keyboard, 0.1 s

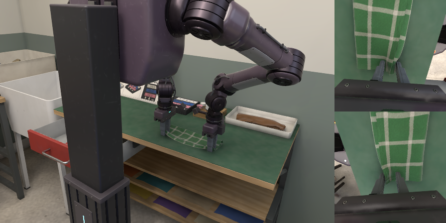R 201 569 1002, 2 100 4, 56 -4 83, 27. L 5 569 1138, 3 100 3, -56 4 -83, 27. Base. Camera 1404, 1 38 92, 100 -2 0

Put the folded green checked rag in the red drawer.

R> d1 w1 x4 L> x5
